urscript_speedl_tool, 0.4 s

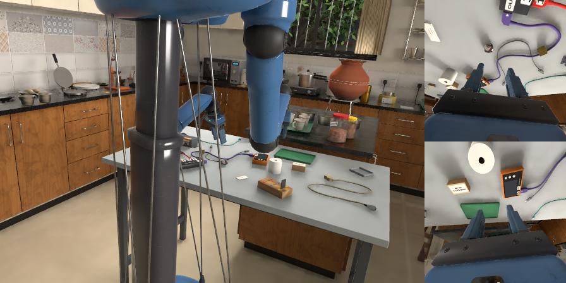R 326 392 1434, 11 90 42, -96 -1 27, 50. L 63 435 1439, 29 94 19, -51 -2 86, 50. Base. Camera 556, 2 30 95, 100 -6 0

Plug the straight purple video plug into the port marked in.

speedl(in_tool([0.000, 0.000, 0.000, 0.00, 0.00, 0.00]), a=5) # right
rq_move(120) # right
speedl(in_tool([0.140, -0.008, -0.030, -0.23, -0.03, -0.75]), a=5) # left
rq_move(120) # left
set_base([0.000, 0.000, 0.000])
